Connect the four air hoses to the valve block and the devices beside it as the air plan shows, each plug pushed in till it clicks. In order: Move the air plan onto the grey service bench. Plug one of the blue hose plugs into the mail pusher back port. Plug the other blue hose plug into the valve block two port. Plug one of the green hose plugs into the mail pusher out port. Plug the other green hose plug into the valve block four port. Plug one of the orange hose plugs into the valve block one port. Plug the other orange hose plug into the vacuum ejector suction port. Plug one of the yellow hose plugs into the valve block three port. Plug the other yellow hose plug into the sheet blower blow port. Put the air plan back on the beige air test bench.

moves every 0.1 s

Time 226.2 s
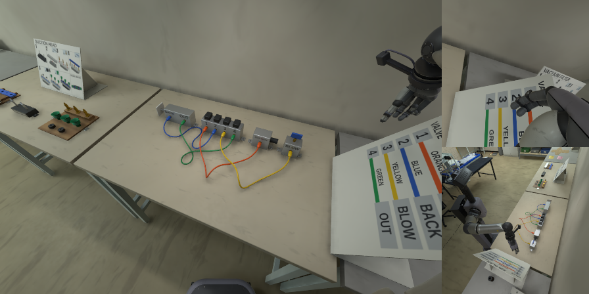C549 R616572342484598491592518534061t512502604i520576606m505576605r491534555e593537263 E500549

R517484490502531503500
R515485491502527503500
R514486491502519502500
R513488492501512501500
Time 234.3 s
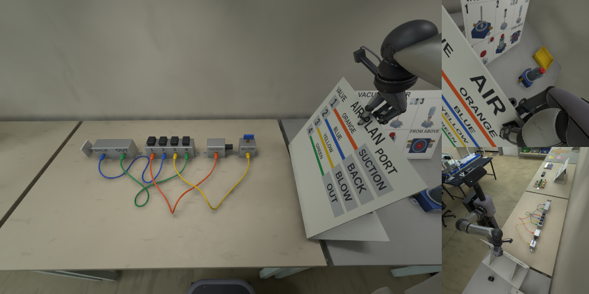C549 R595574339475597500597525501000t513534604i519545605m501543605r491536547e589531263 E500549

R490487499
hold
Rt501520491i498490495m503490494
hold
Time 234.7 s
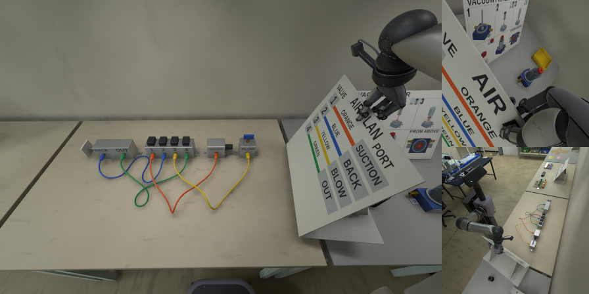C549 R593571339476597500597524501000t513534604i519545605m501542605r491536547e587530263 E500549

hold
R495488497e500499500
R491479495e497496499
R488470493500499500500
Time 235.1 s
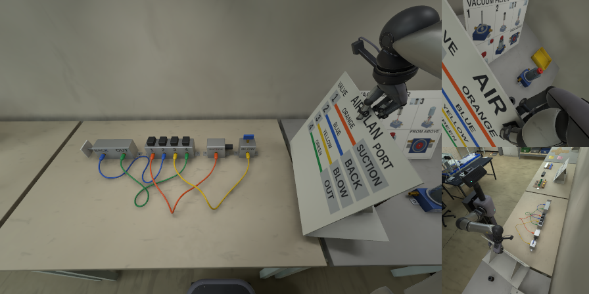C549 R592569339476597500597524500000t512534604i519545605m501542605r491536547e587530263 E500549

R488468493500497500500t500520491m503489494
R490471494500493500500
R493476496500489500500
R496480496500485500500m501491495
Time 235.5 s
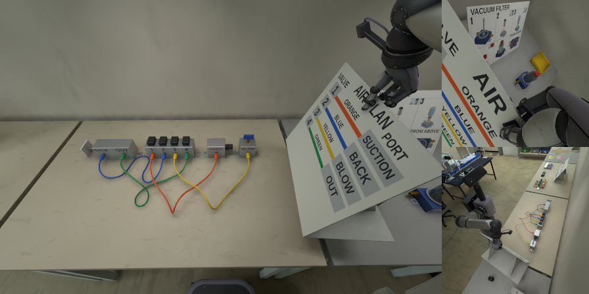C549 R589560337476597498597524506000t512534604i519545605m503542605r491536547e585527262 E500549

R497480497500482500500
R499479496500480500500
R501478497500480500500t500520491m502489494
R504478497500479500500
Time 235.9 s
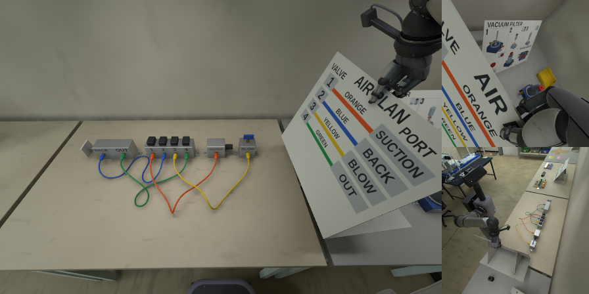C549 R589555336476597494594524523000t512534604i519545605m501542605r491536547e585526259 E500549

R507479498500479500500e505503497
R507480497500479500500t499520491m499493496
R506481496500479500500m498494497
R499484495500479500500
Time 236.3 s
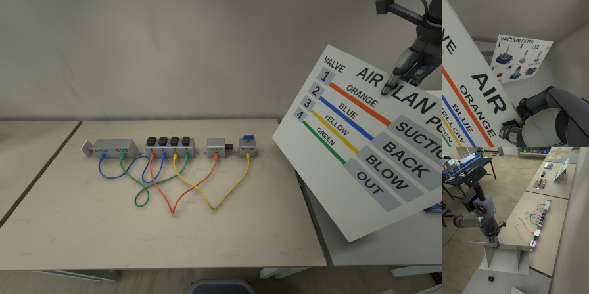C549 R591549335479597488585525547000t513534604i519545604m507543606r491536547e587527258 E500549

R491486493500479500500
R483489493500479500500m498492496
R479492492500479501500
R478495493499478501500
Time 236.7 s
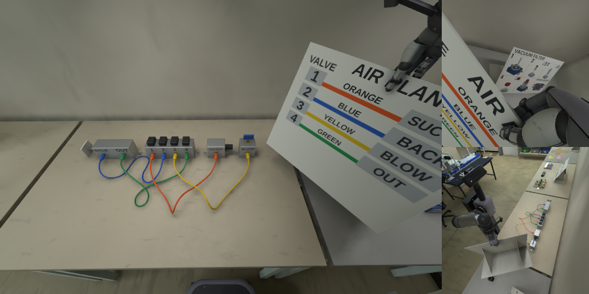C549 R589545334482597484573524563000t513534604i519544604m507544606r491536547e588527256 E500549

R478496493499478501500
R478497493499479500500
R477497493500479500500
R477497493500479500500m498491495e506506497
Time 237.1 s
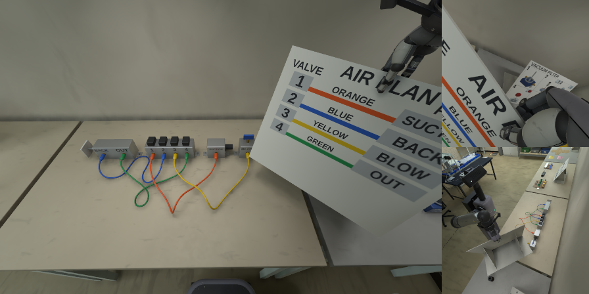C549 R582545331486597479556526579000t512534604i519544604m506544606r491536547e589527254 E500549

R477497493500479501500
R478498494500479501500i499491497
R477498494499479501500m499490494
R477498494499479500500
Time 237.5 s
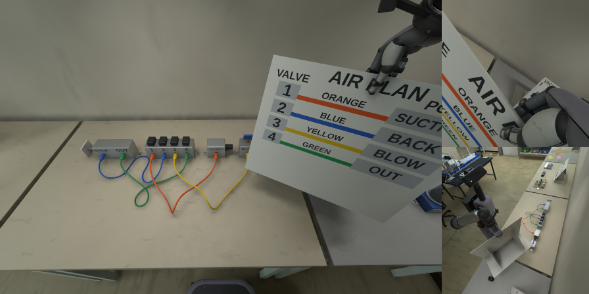C549 R575544329491597476533526591000t512534604i519545605m504544606r491536547e591529254 E500549

R477498493499478500500
R477498493500479500500i498491496m501489494
R478498493500479500500
R478498494500480500500
